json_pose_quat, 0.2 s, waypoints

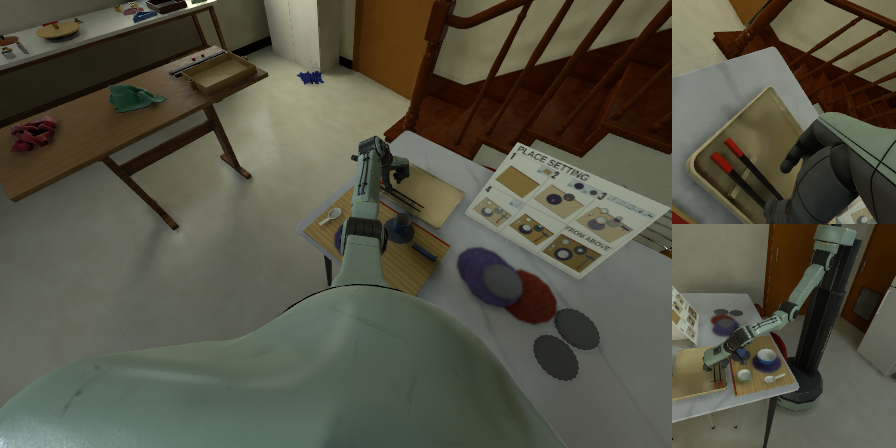R 815 1 58, -14 -31 -94, 92 -40 0, 23, tips 20 27 148, 20 85 150, 8 52 90, -14 48 79. Base. Camera 96 22 810, 51 17 -84, 31 -95 0
{"arm": {"position": [0.815, 0.001, 0.058], "rotation": [0.094, 0.824, 0.540, -0.144], "gripper": 0.023, "thumb": [0.020, 0.027, 0.148], "index": [0.020, 0.085, 0.150], "middle": [0.008, 0.052, 0.090], "ring": [-0.014, 0.048, 0.079]}, "base": [0.000, 0.000, 0.000]}

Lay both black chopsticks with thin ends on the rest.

{"arm": {"position": [0.812, -0.005, 0.043], "rotation": [0.094, 0.824, 0.541, -0.144], "thumb": [0.020, 0.025, 0.148], "index": [0.020, 0.085, 0.149], "middle": [0.008, 0.053, 0.090]}, "base": [0.000, 0.000, -0.001]}
